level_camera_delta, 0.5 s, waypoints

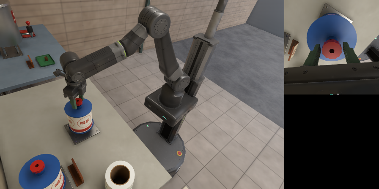R -228 632 588, 0 100 0, 28 0 96, 52. Base. Camera 855, 9 67 73, 99 -14 0

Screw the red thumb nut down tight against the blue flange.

R500499500500442501476
